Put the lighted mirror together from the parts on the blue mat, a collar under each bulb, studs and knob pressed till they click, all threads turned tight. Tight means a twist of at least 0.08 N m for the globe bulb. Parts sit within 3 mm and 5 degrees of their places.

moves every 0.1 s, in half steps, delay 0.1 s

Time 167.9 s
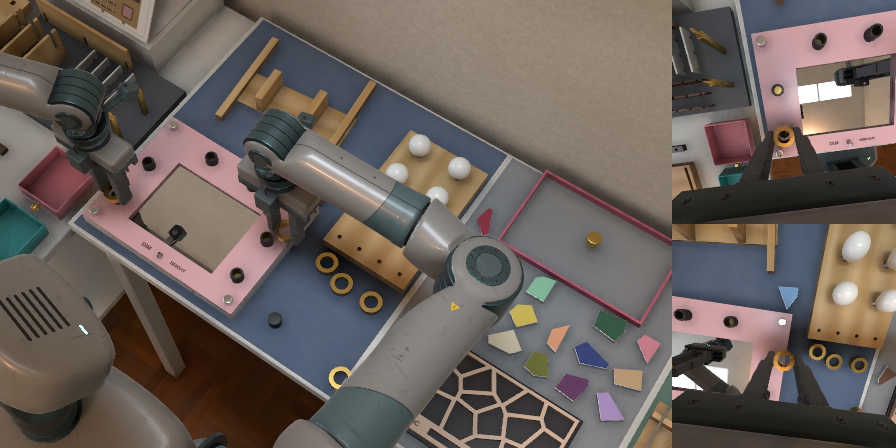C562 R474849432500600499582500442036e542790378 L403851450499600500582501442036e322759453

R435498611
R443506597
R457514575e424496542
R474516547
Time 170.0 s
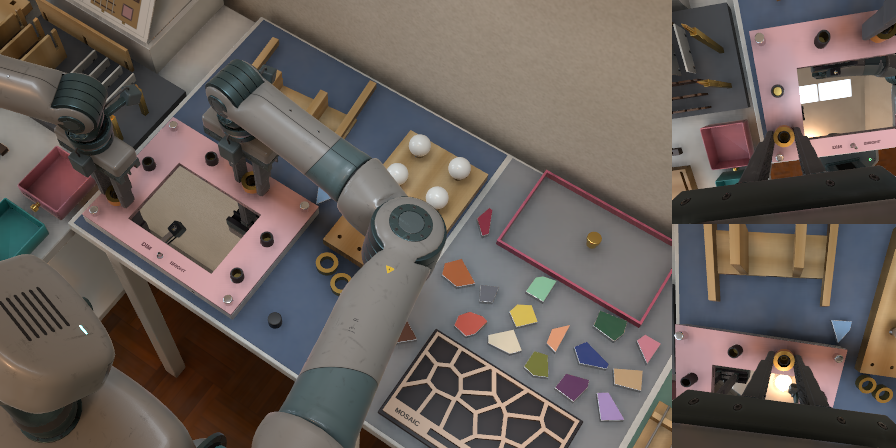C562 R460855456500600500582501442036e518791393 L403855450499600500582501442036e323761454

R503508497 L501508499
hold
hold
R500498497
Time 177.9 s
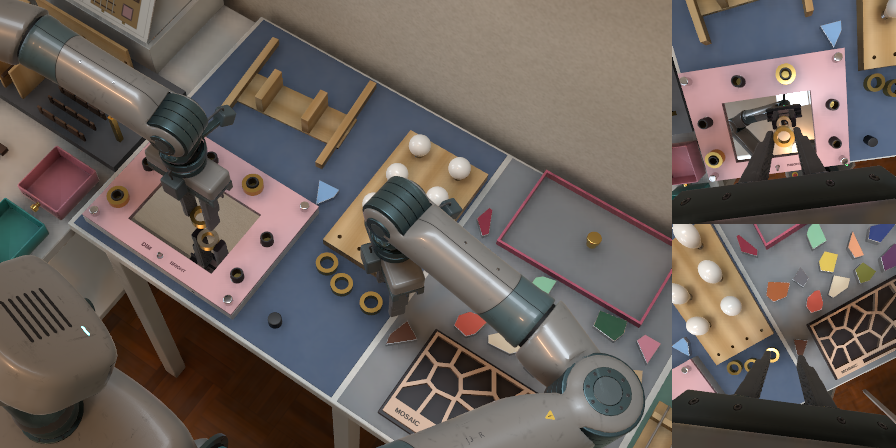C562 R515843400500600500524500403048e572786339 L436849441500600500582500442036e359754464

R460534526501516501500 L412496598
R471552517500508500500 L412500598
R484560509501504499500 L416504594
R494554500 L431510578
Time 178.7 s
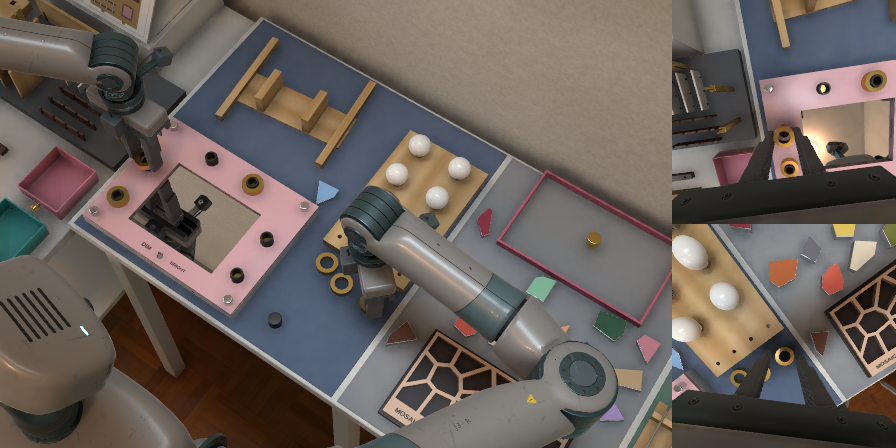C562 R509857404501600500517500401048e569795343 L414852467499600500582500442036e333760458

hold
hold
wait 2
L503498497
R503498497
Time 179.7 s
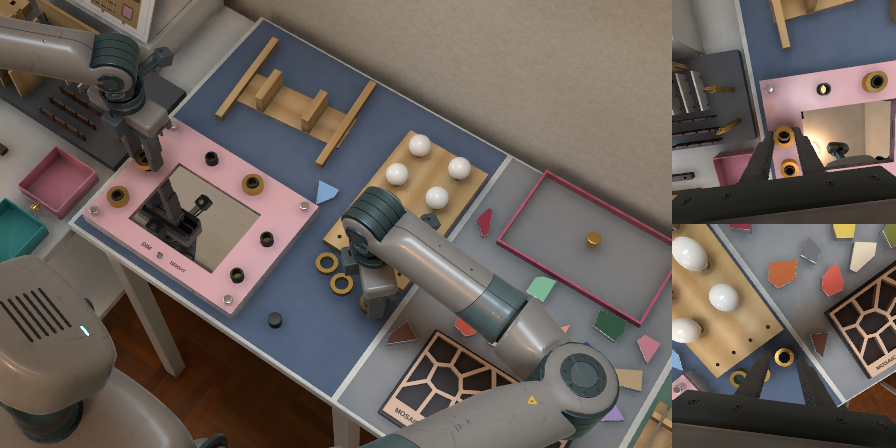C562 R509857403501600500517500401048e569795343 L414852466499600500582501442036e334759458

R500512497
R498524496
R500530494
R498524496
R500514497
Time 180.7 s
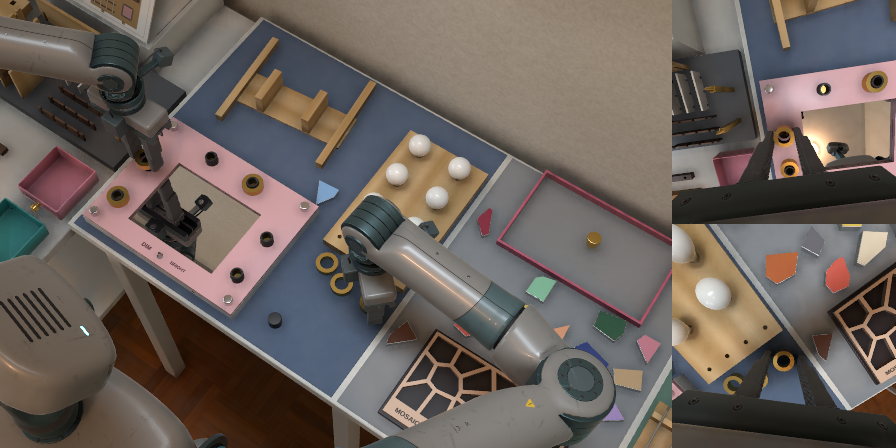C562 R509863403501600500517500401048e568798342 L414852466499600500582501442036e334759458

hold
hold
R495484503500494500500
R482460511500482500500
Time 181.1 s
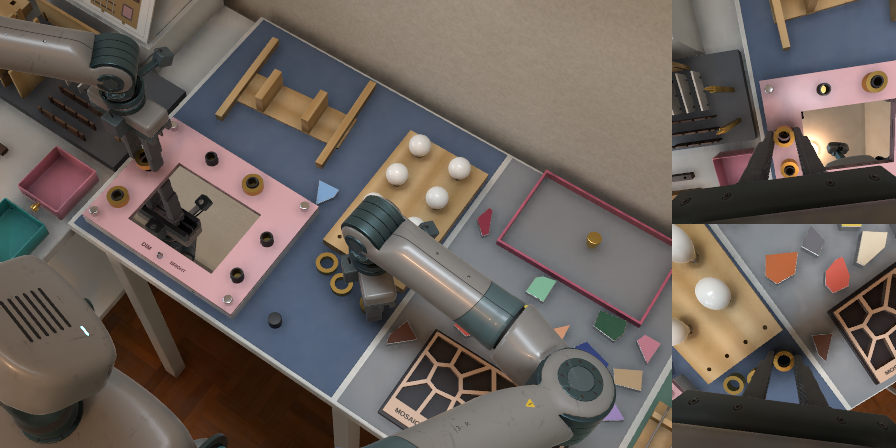C562 R509862403501600500517500401035e568798342 L414852466499600500582501442036e334759458

R466446520500470500500
R451452528500462500500
R435466536500458500500e464478570
R423476547500458500500e451484582
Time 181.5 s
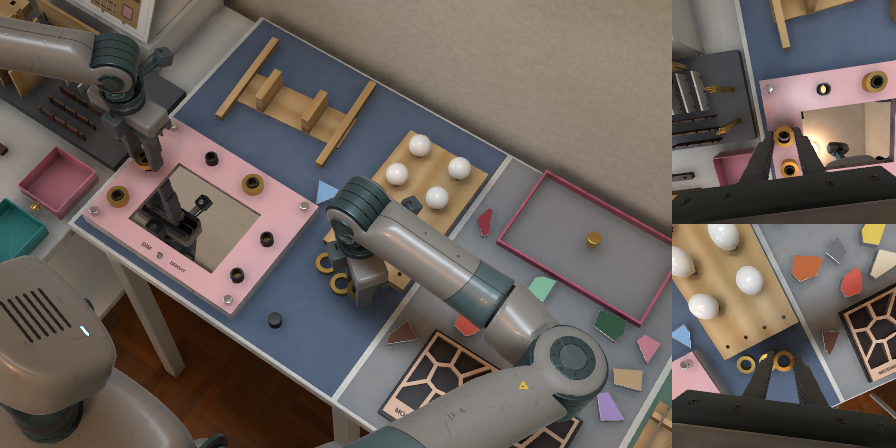C562 R503855407501600500535500406035e566794349 L414852466499600500582501442036e334759458

R414482552501458501500e441488587
R408484555501458501500e435490587
R408486555501458501500
R408486555501456501500
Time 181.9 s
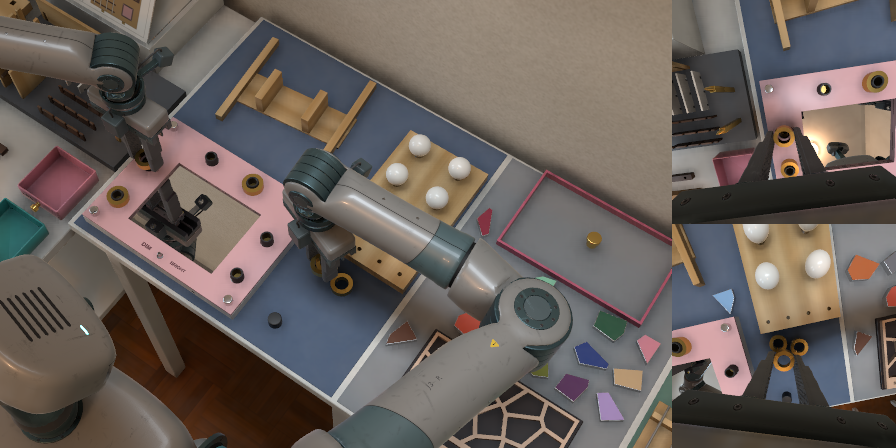C562 R487852417500600500558500419035e556791364 L414852466499600500582501442036e334759458

R415486550501458501500
R423490544501458501500 L503496497
R438498536501466501500
R451508528500478500500
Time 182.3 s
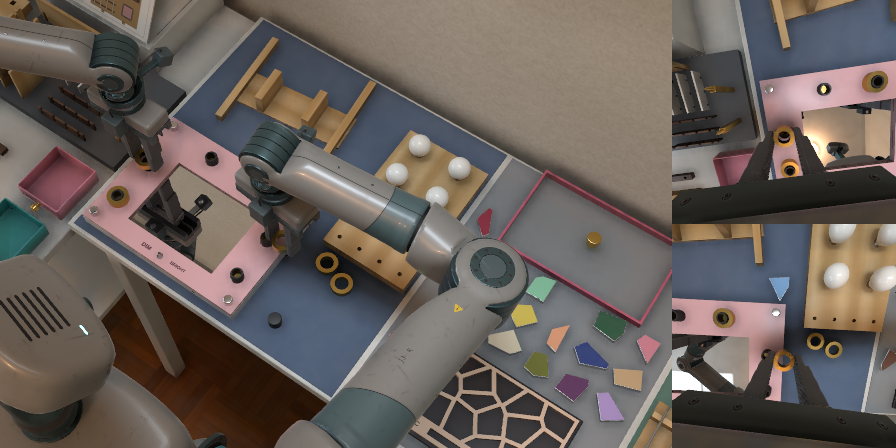C562 R472850426500600500578500437035e544790377 L414852466499600500582501442036e334759458

R467512519
R482508508
L500498497
hold
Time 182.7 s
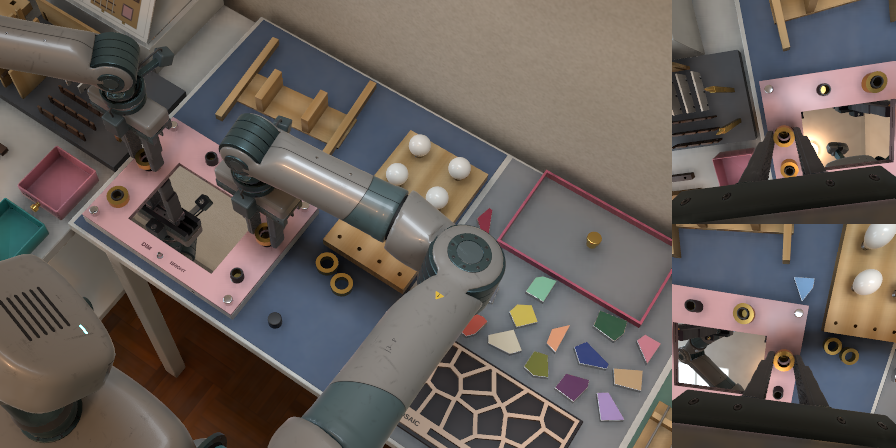C562 R466852430500600500582500442035e537790383 L414852466499600500582501442036e334759458

hold
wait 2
R501500499
R501502499 L501500499
R500504497 L501504499
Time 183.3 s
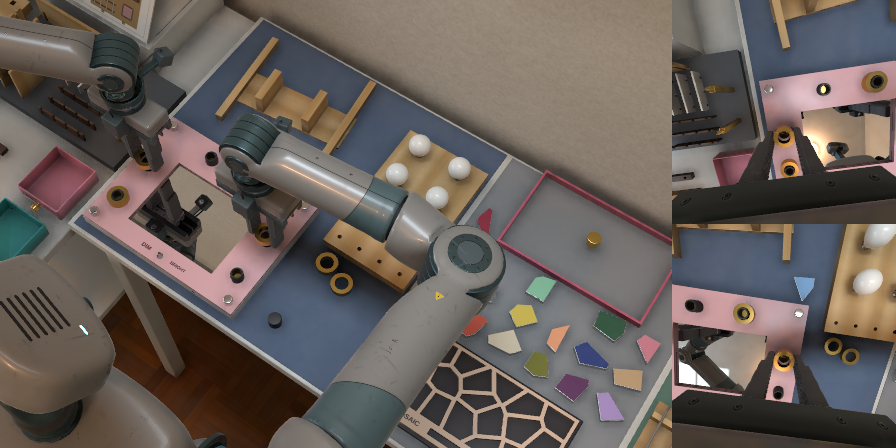C562 R467852430500600500582500442035e537791383 L414852466499600500582501442036e334759458

R500508497 L501508499
R500510497 L501510499
R501510499 L501510499
R501510499 L501508499
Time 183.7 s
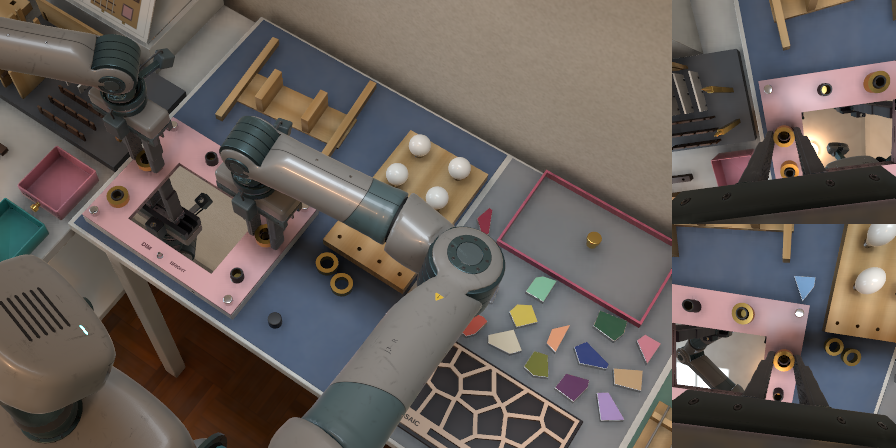C562 R467853430500600500582500442035e537792382 L414853467499600500582501442036e334760459

R501508499 L500508497
R500510497 L500508497
R500508497 L500508497
R500506497 L500506497
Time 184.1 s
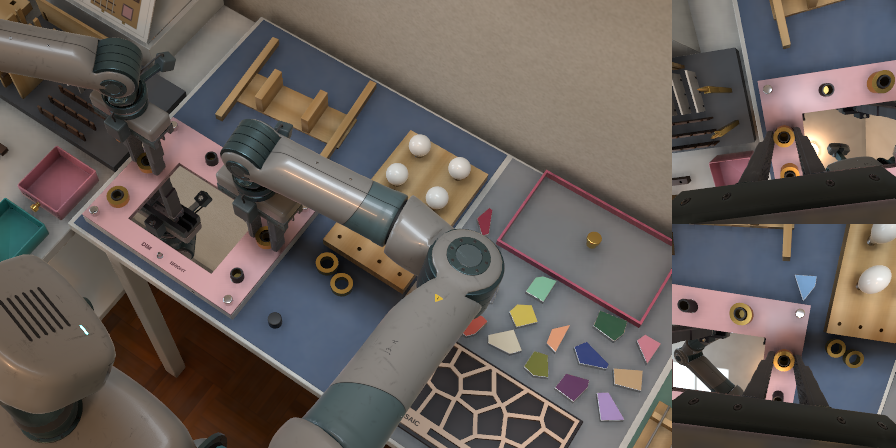C562 R467856430500600500582500442035e537793382 L414856467499600500582501442036e335761459

hold
hold
hold
R500498497501500501513 L501498499500500500512
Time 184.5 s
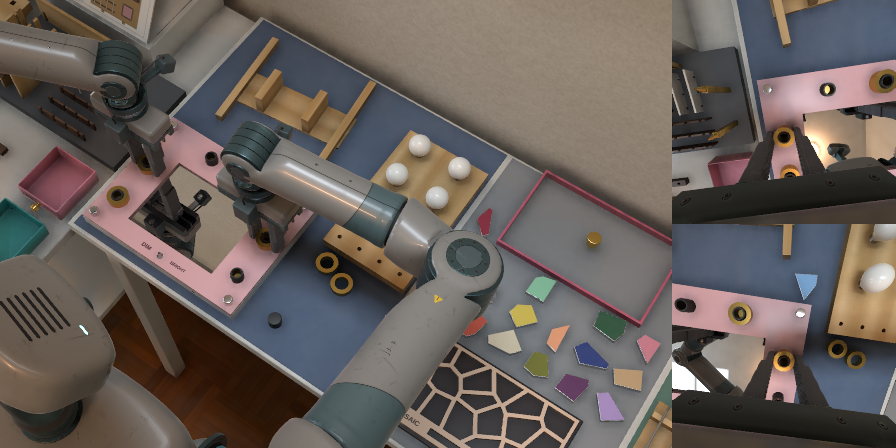C562 R467856430500600500582500442035e537793382 L414856467499600500582501442036e335761459

hold
hold
hold
R504482496 L507480493500498500500
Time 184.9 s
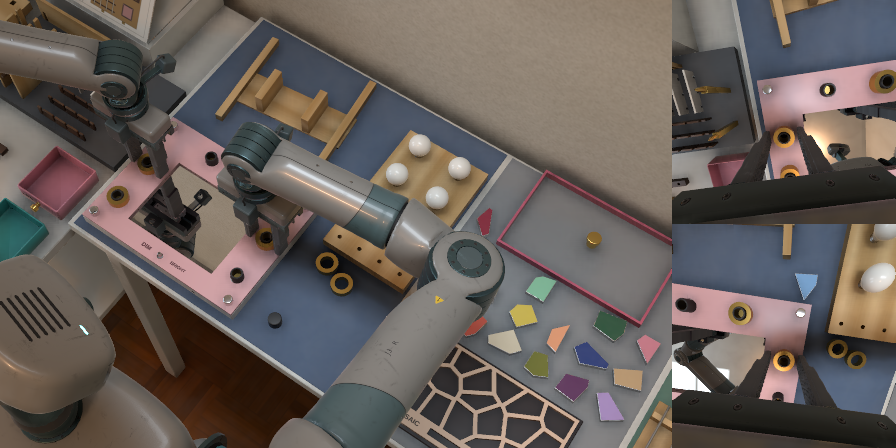C562 R466856430500600500582501442048e537794382 L415856467499600500582501442048e335761459

R511452491 L518450486500492500500
R533436478 L544436472500484500500e534462507
R561440458 L574450453500478500500
R585458441e570470442 L601474438500476500500
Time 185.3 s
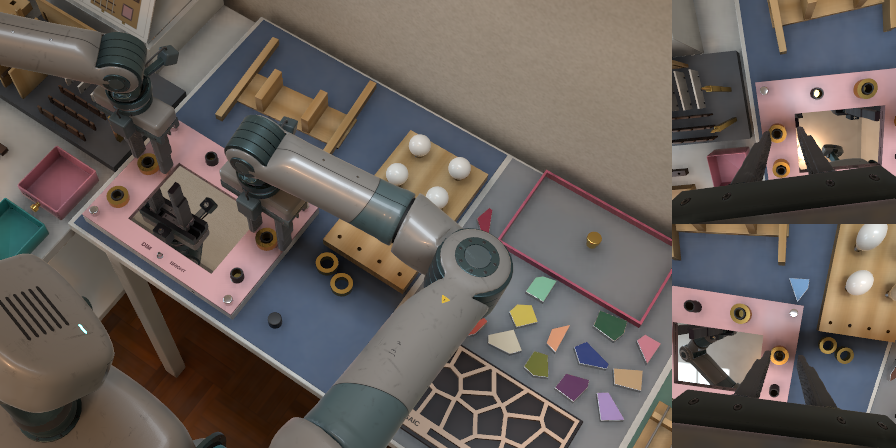C562 R471847426500600501581501442048e542789379 L421848463500600500586500449048e340756460

R598472435 L614494430500478500500
R600482434 L616500430500480500500
R598486432499500499500 L614504430500480500500e630492514
R598486432 L614504430500480500500
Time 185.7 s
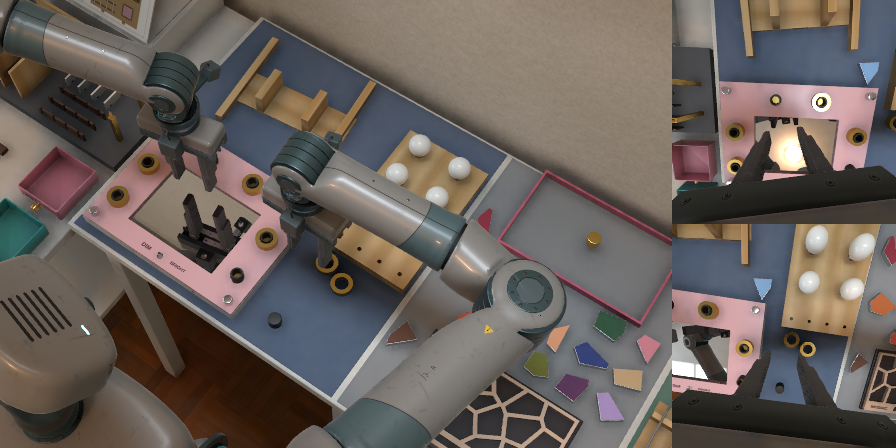C562 R489844415499600501582501442048e557786364 L442848451499600500592501461048e362754464

R600486431 L614504430501480499500
R600486431 L614504430500480497500
R601486432 L614504430500480497500e627504487
R600486434 L614504430499480499500e632504479
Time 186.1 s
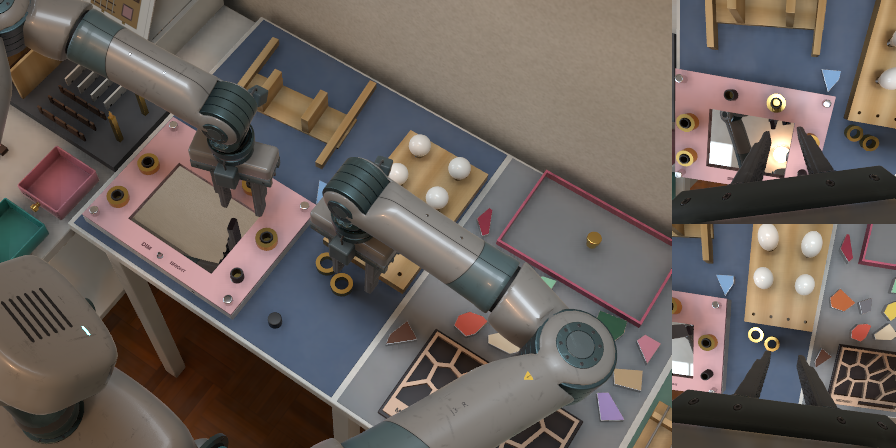C562 R505842404500600501582501442048e567785350 L460849440499600500596501472048e381753464

R598486435 L614504430500480500500e630504472
R596488435 L611508430500480500500e627514466
R591488437 L608516433501480499500e620520462
R578488446 L590528444500482497500e601528465
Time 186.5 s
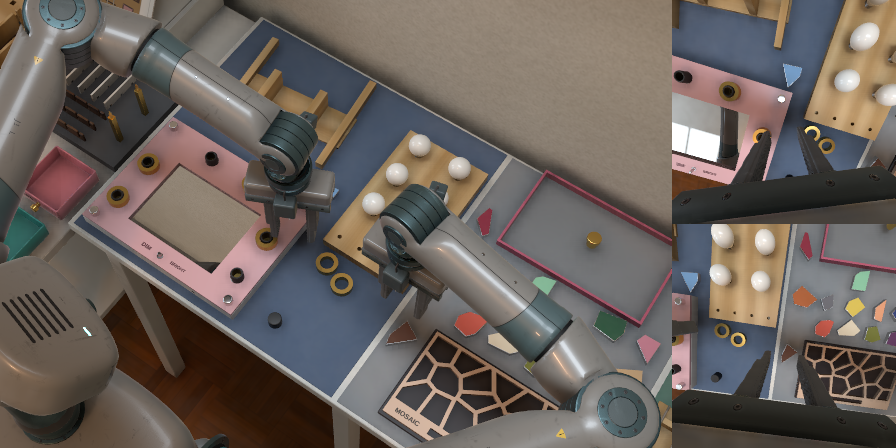C562 R525839391500600501582501442048e577782325 L483851426498600500599502486048e410755457

R556490461 L562540461
R530494479 L529538480
R511496491 L508524494
hold
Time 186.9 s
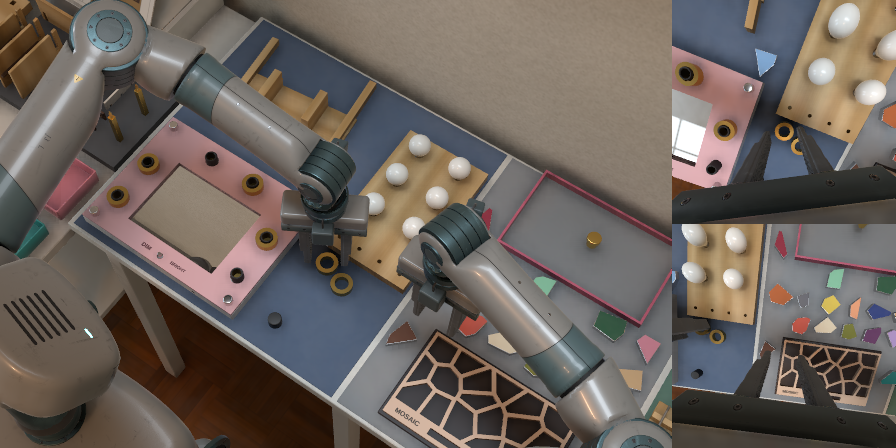C562 R533838386500600501582501442048e579781316 L491857421499600500600501491048e419759454

hold
hold
hold
L499498499
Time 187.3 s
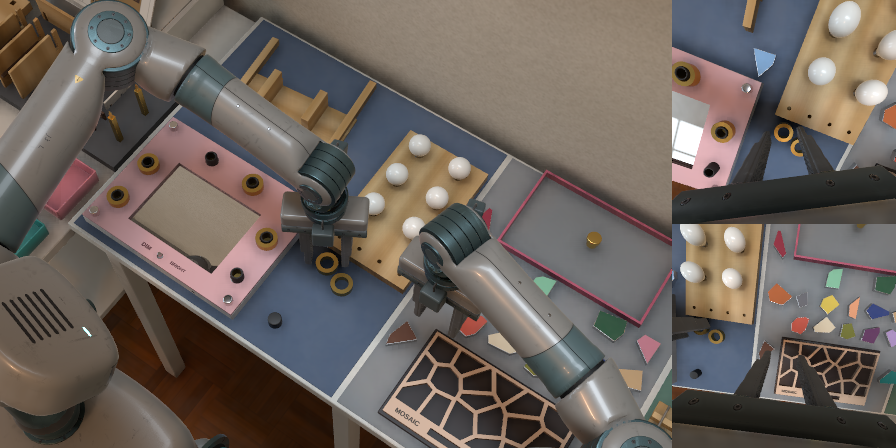C562 R533838386500600500582500442048e579781316 L492857421500600500600500491048e419760454

L497498500
R494498500 L496498499
hold
hold
L497498500
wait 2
R500496497 L497496500500488500500
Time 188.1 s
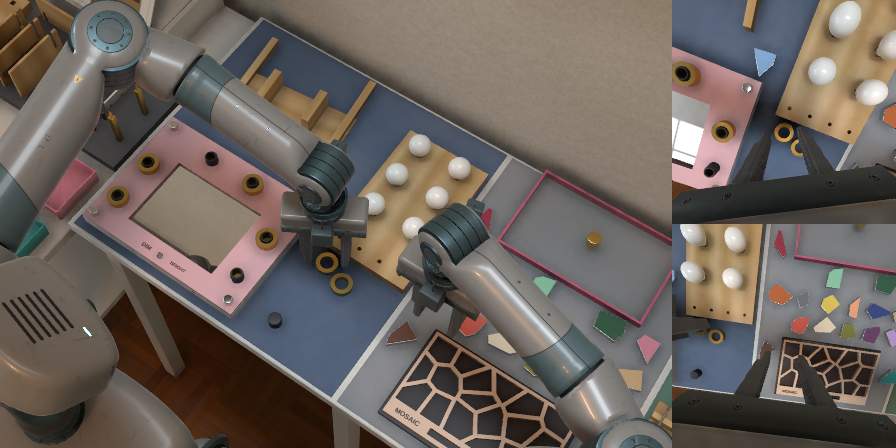C562 R533838386500600500582500442048e579781316 L491857421500600500600500491048e419760454

R505496494 L499494499500476500500
R509498492 L499492499500466500500
R511498491 L499492499500462500500
R509498492 L497494500500460500500
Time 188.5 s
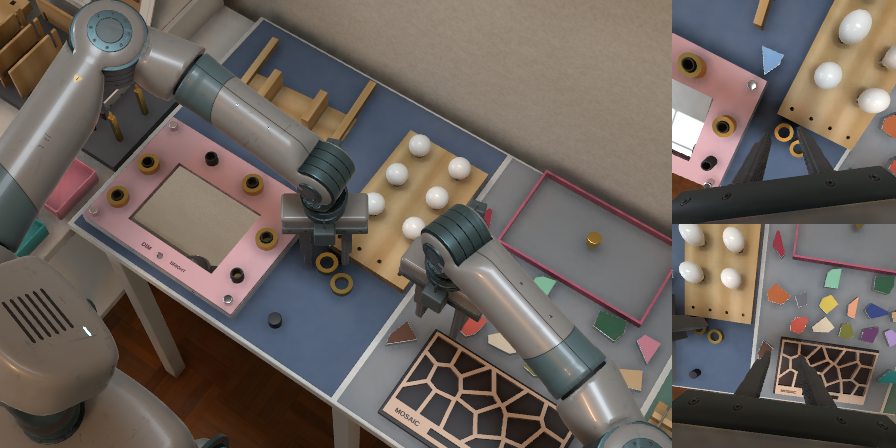C562 R534838385500600500582500442048e580781315 L491857421499600500600501502048e419759454

R508498491 L497494500500460500500
R507498493 L497496500500460500500e503492497
R505498494 L497496500500462500500
R504498496 L499502499500470500500
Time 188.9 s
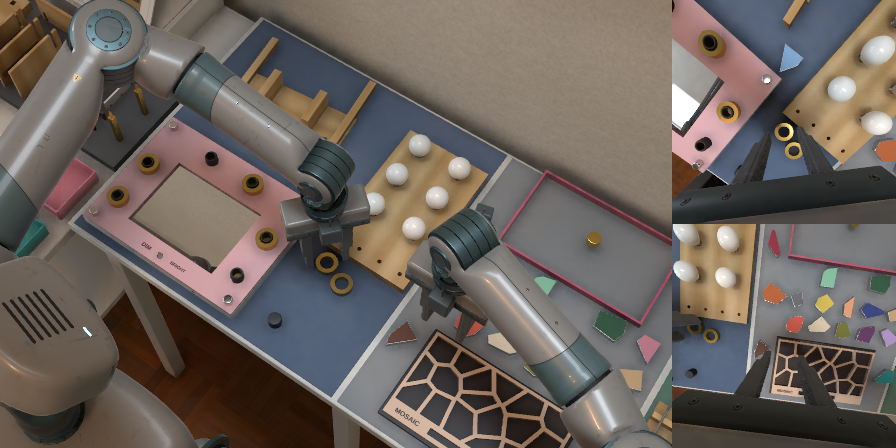C562 R536838384500600500582500442048e580781312 L491856421499600500596501527048e419758454

R501498496 L499508499500480500500
R500498497
L497504500501496499500
hold
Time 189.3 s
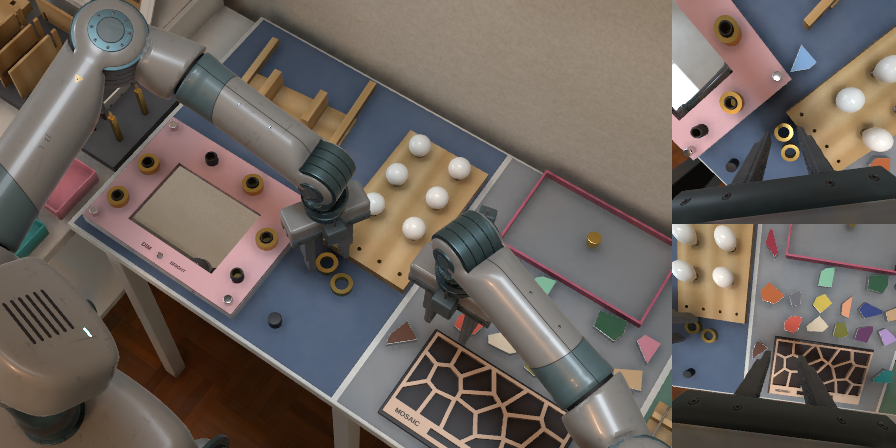C562 R537838383500600500582500442048e580781311 L491857421499600499591501541048e419758453

hold
L497498500500500500500
L497498500500502500500
R493498502 L499496499500510500500
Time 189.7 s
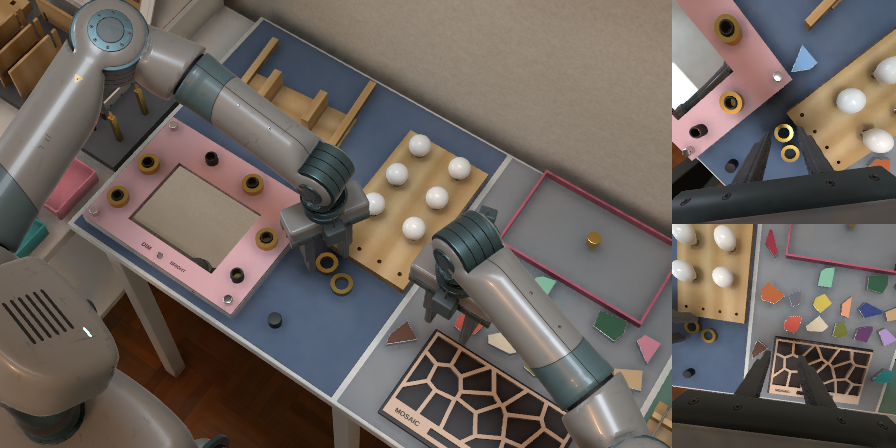C562 R537838383500600500582500442048e580781311 L491857421500600500591500542048e419758453

R488498505 L499494499500522500500
R485498508 L497492500500532500500
R484496509 L497492500500538500500
R485496508 L496494499500540500500
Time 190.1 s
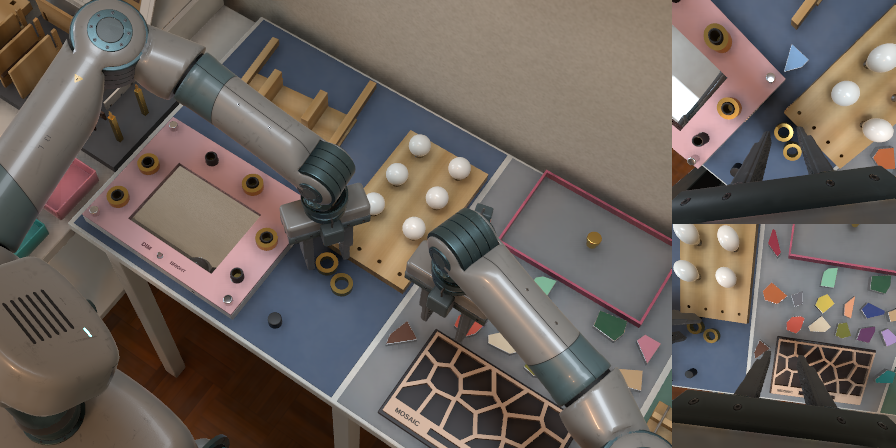C562 R535838385500600500582500442048e580781313 L491856421499600500597501525048e419758454

R486498506 L496494499500542500500
R488498505 L497496500500542500500
R490498505 L497496500500538500500
R492498503 L499504499500530500500e503506500
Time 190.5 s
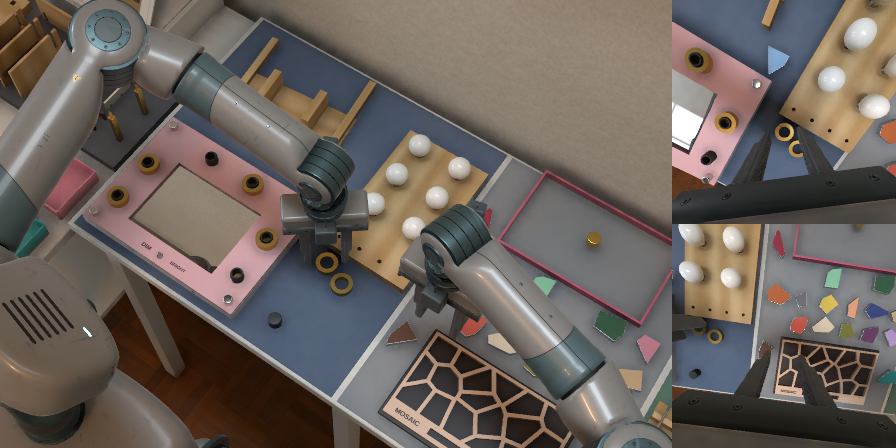C562 R534838386500600500582500442048e579782315 L491856421499600500600501503048e419759454

R493498502 L499508499500520500500
L497508497
R496498502 L496504499500504500500
hold
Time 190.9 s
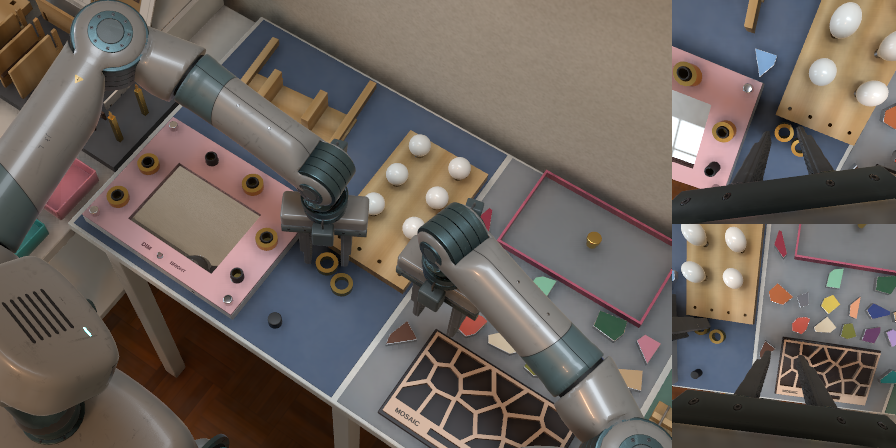C562 R533838386500600500582500442048e579782316 L491857421499600500600501491048e419760454

R497498500 L497498500
hold
L499498499500498500500
R501498496 L499496499500488500500
R507498493 L499494499500478500500
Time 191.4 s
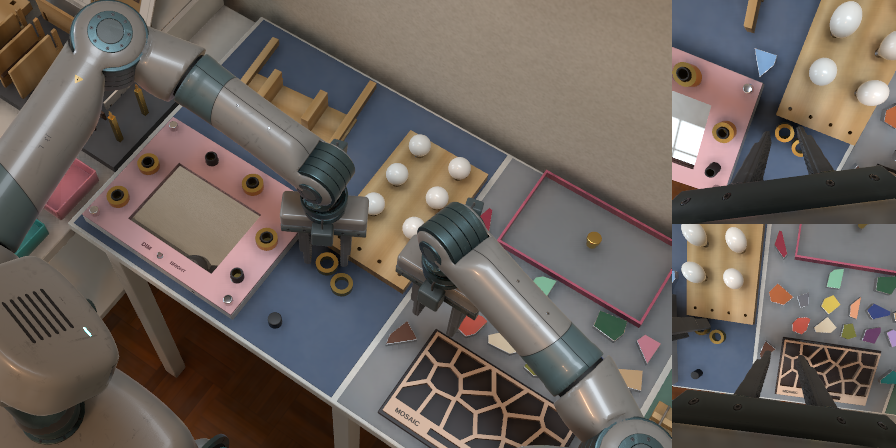C562 R533838386500600500582500442048e579782316 L491857421499600500600501491048e419760454

R511498491 L497492500501468499500
R511498491 L499492499501462499500
R508496491 L497494500500460500500
R508496491 L499494499499458499500e501494499
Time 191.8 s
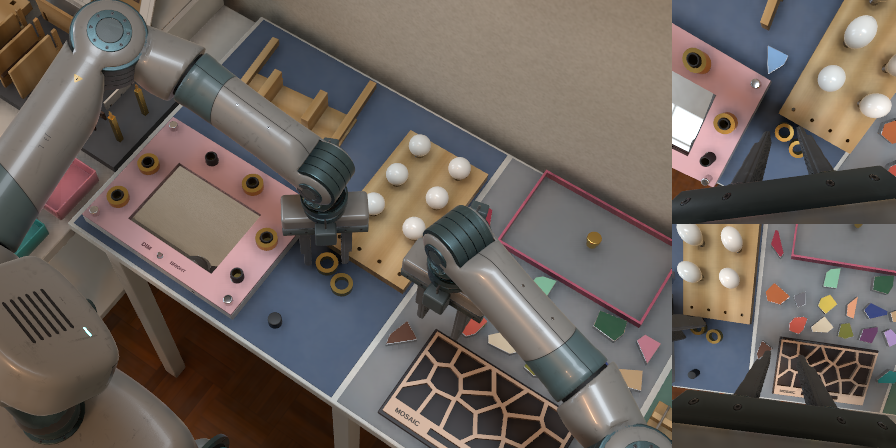C562 R535838385500600500582500442048e580782314 L491856421499600500600501508048e419759454

R507498493 L497494500500460500500
R505498494 L497496500500462500500
R504498496 L499504499500470500500
R503498497 L499510499500480500500
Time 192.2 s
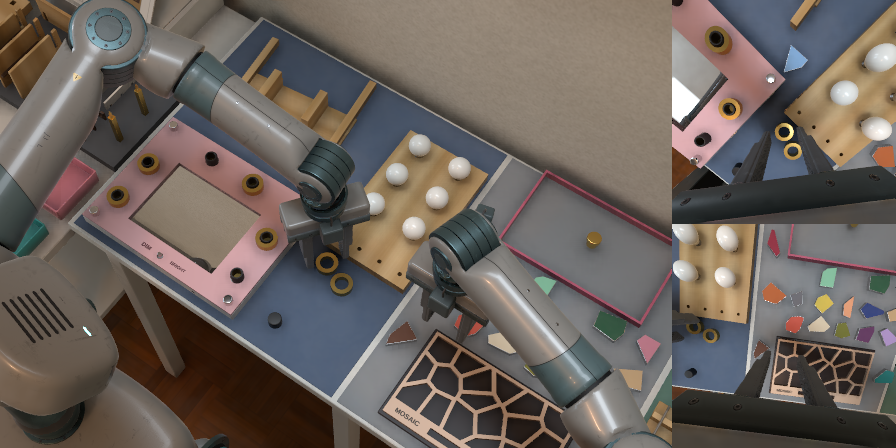C562 R536838384500600500582500442048e580781312 L491856421499600500594501533048e419757454

R500498497 L499508499500490500500
hold
hold
hold
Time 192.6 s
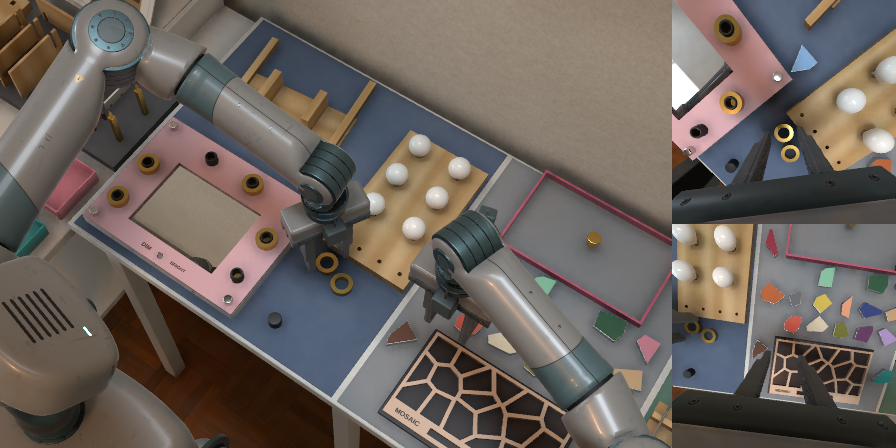C562 R537838383500600500582500442048e580781311 L491857421499600500591501542048e419758453

R493498502 L497496500501510499500
R489498506 L497494500501522499500
R485498508 L497492500500534500500
R485496508 L497492500500538500500
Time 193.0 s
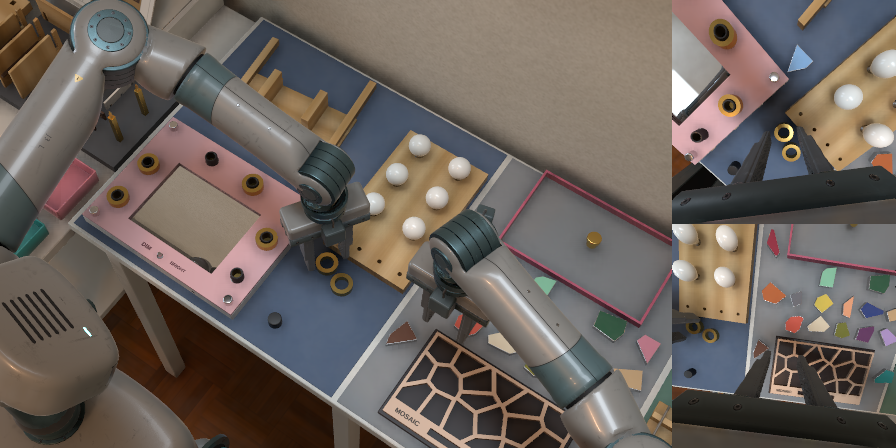C562 R536838384500600500582500442048e580781312 L491857421499600500594500534048e419758454

R485496508 L497494500500540500500
R488498508 L496494499500540500500e500502500
R489498506e499498510 L497496497500540500500
R490498505e498498511 L499496499500538500500
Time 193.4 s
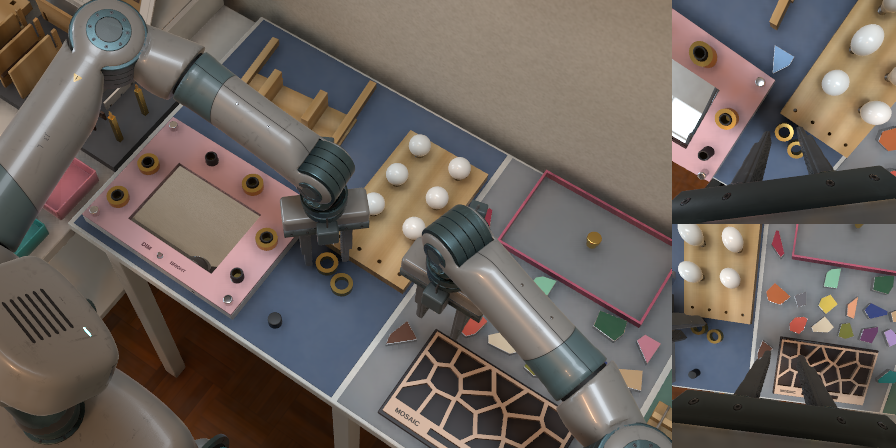C562 R534838386500600500582500442048e580782315 L491856421499600500600501510048e419759454

R492498503e498496511 L499502499500530500500
R492498503 L497508500500522500500
L497508500
hold
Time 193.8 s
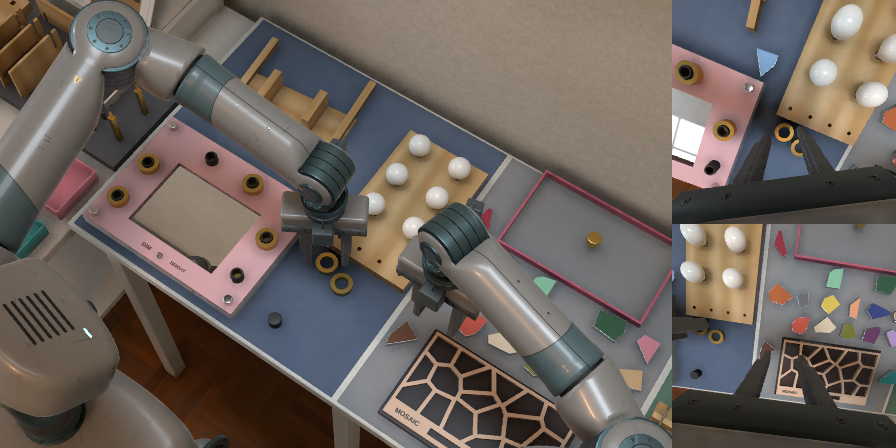C562 R533838386500600500582500442048e579781316 L491857421499600500600501491048e419759454

hold
hold
R512500495 L505496486500488500500
R527498494 L514492472500476500500
R538498494 L521490462500464500500
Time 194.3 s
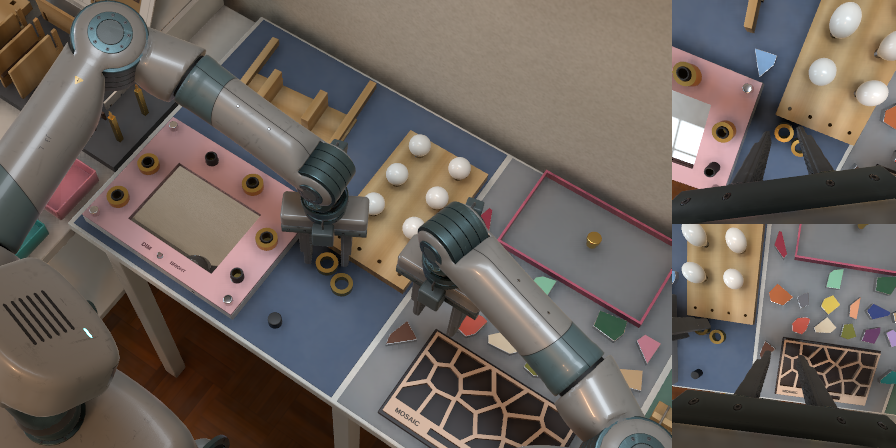C562 R533838386500600500582500442048e579781316 L491857421499600500600501492048e419760454

R538498494 L522492461500462500500e533492481
R532498494 L519500466499470499500
R522498496 L515506471499482499500
L509508481
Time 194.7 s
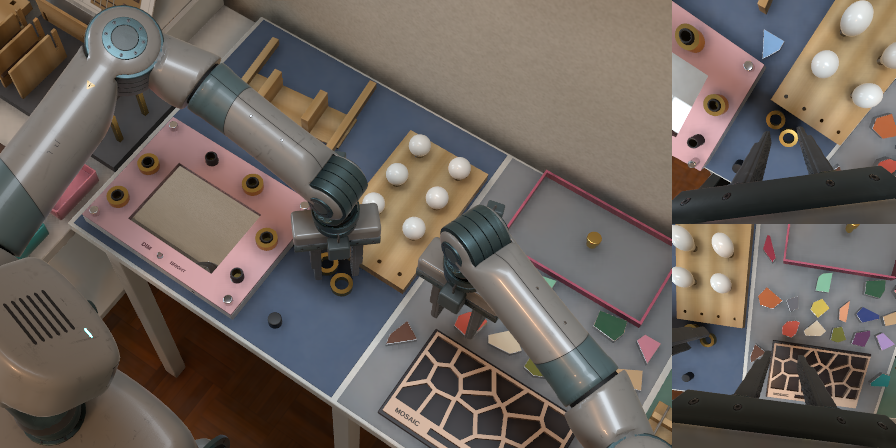C562 R540838385500600500582500442048e580780311 L496856414499600500599501514048e425758450

L504502490
R499496499 L501500496501500499500
hold
hold
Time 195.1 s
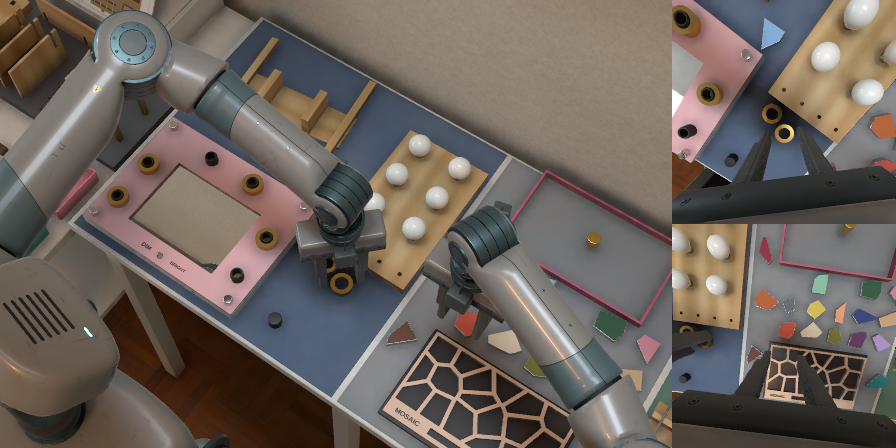C562 R542838385500600500582500442048e580780310 L497857412499600500599501517048e427759449

L497510497
L497524497
L497528497
L497524500
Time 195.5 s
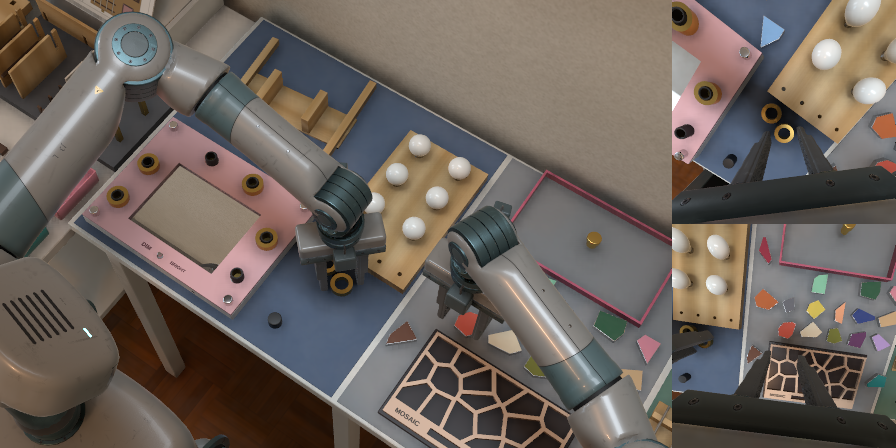C562 R542838385500600500582500442048e580780310 L497860411500600500599500517048e428762449

L497512500
hold
hold
L497498500500500500482
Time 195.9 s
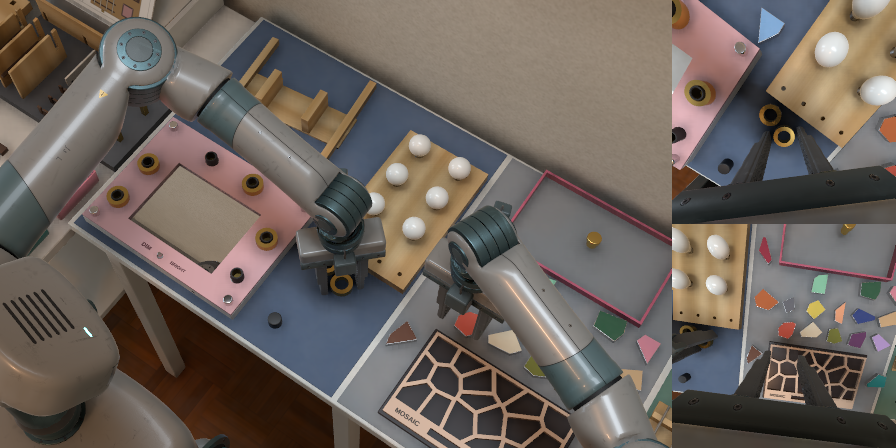C562 R542838385500600500582500442048e580780310 L497862411500600500599500517048e428763449

hold
hold
hold
L497494500500502500500
L496466502500508500500
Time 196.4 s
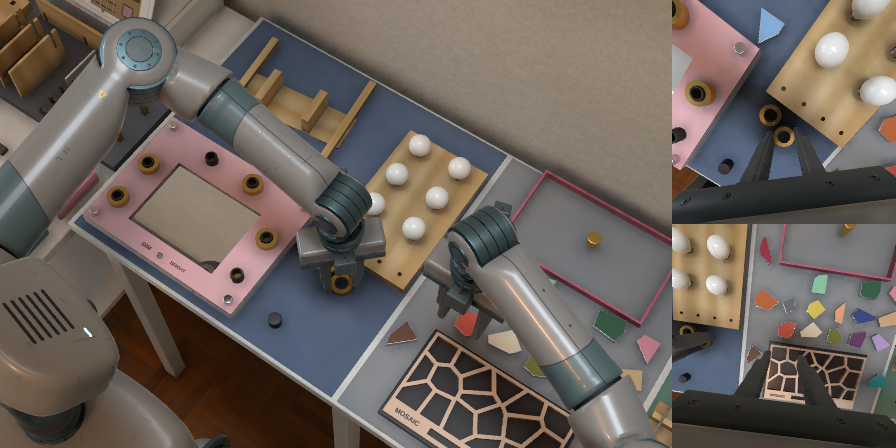C562 R542838385500600500582500442048e580780310 L497862411499600500599501517035e428763449

R493500502 L489436509500518500500
R475504516 L468428530500526500500e457456518
R451508531 L444442554500532500500e431466532
R429512549 L422466575500534500500e413480540
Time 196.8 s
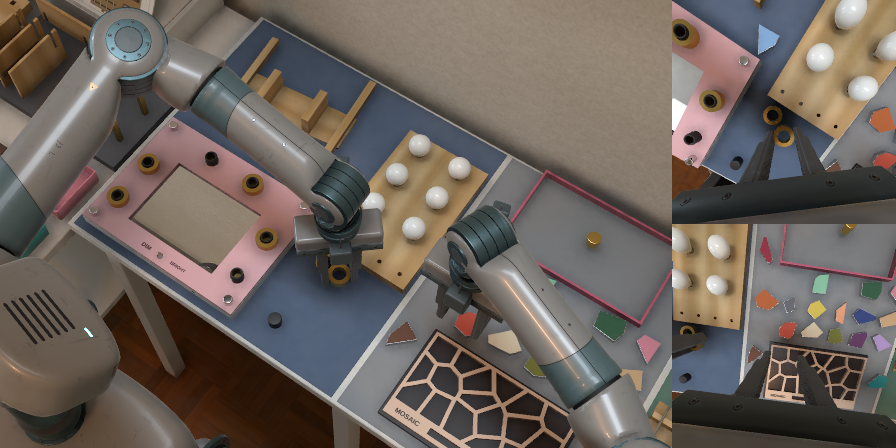C562 R541839386500600500582500442048e580781311 L496854413500600500600500508035e424758451

R417514557 L414484584500532500500e402496544
R413516559 L411494587500530500500e400500540
R413516559 L413496586500530500500e400500534
R413516559 L413494586500530500500
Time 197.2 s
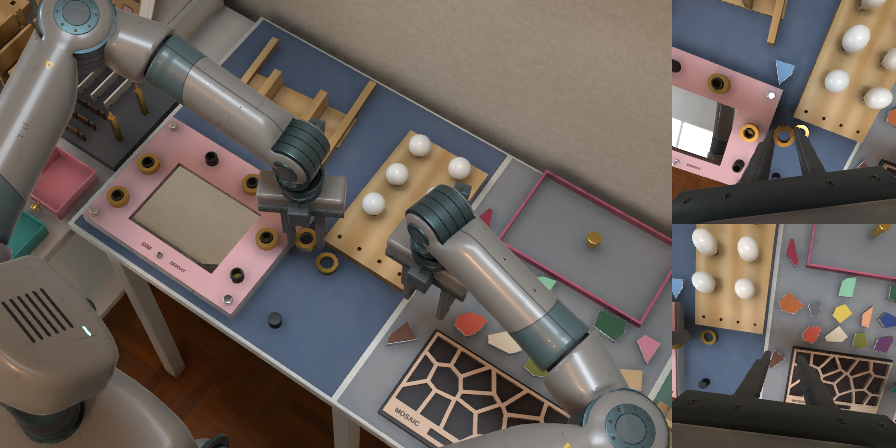C562 R528841396500600500582500442048e577783327 L481850428500600500599500487035e407755458

R411516560 L413494586501530501500
R411516560 L413496586501530501500
R411518560 L413496586501530501500
R413518559 L413496586499530501500e401508511
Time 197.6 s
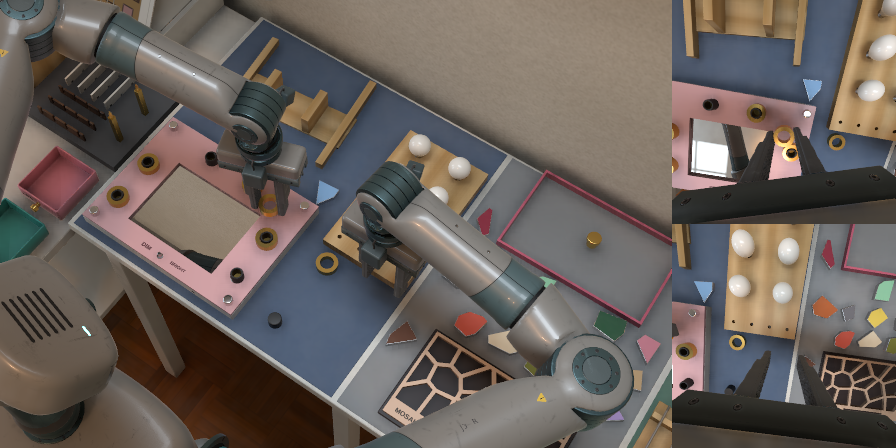C562 R512845406500600500582500442048e569786345 L466849444500600500595500469035e387755463

R414522557 L413496586500530500500e407504505
R421532553 L415498583501532501500
R432544546 L422502578501532501500
R455546529 L438508563501524501500
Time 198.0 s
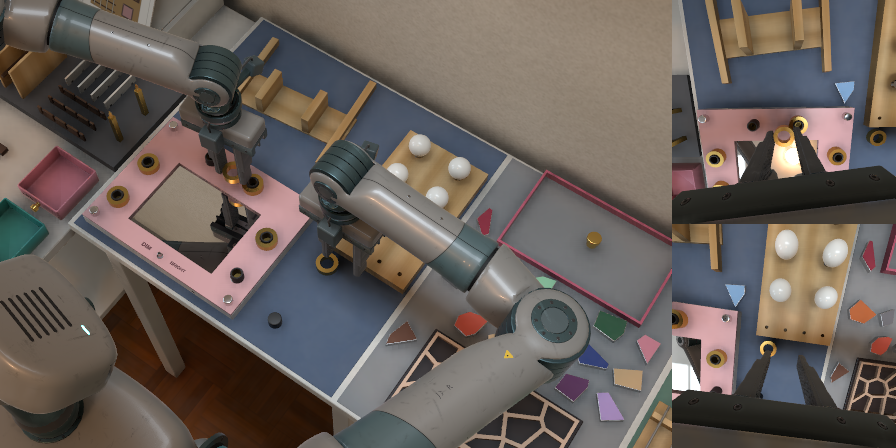C562 R497849417500600500582500442048e559789361 L450849459500600500587500451035e369756465

R477542514 L456514544
R492526503 L476512521
hold
hold
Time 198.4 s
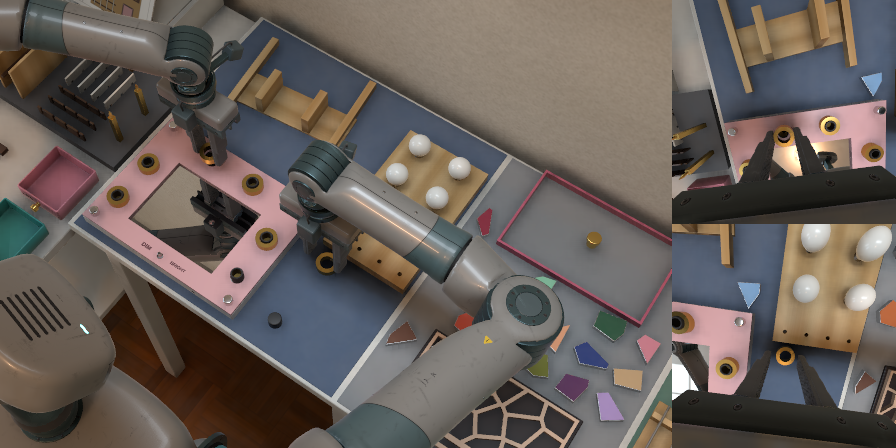C562 R491857421500600500582500442048e554794366 L441852469500600500582500442035e360759465

hold
R501498499
hold
R503498497
R505498497 L503496497
hold
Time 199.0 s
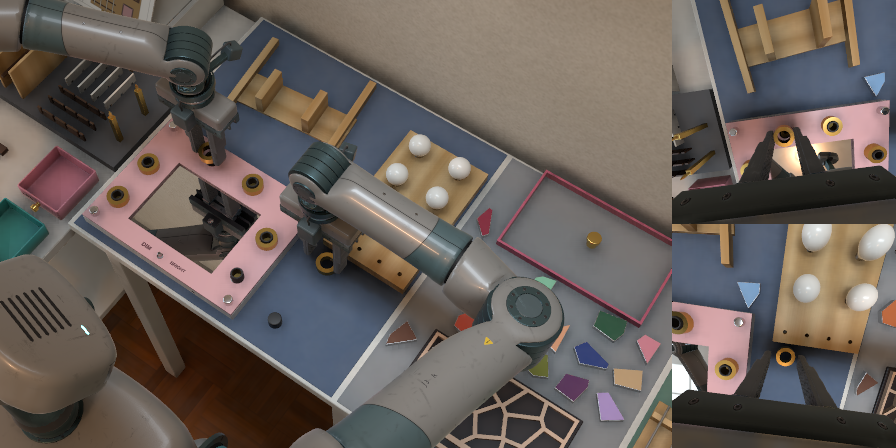C562 R491857421500600500582500442048e554794365 L441852469499600500582501442035e360759464

hold
hold
hold
R498512496
R498524496
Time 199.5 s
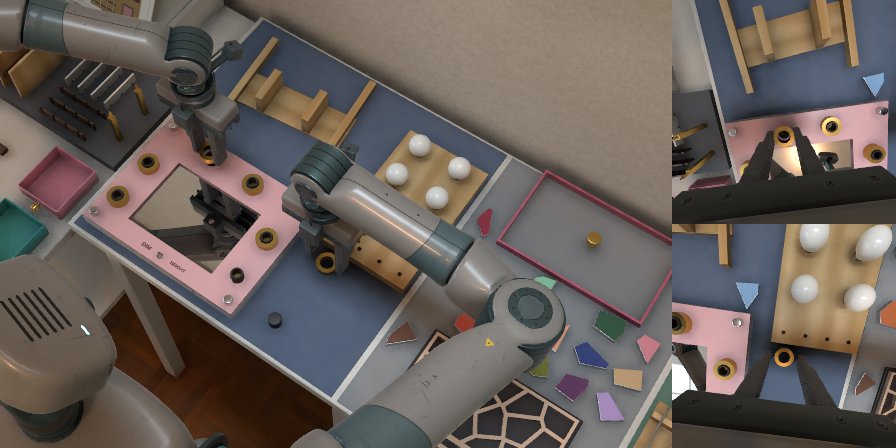C562 R491857421500600500582500442048e555794365 L441851469500600500582501442035e360759465

R498530496
R500524497
R500514497
hold
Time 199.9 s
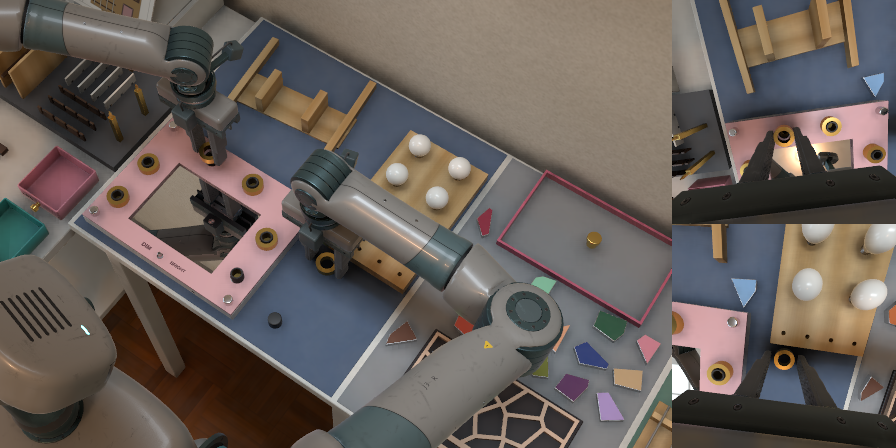C562 R491862421500600500582500442048e554797364 L441851469499600500582501442035e360759465

hold
R501498499500500500482
hold
hold
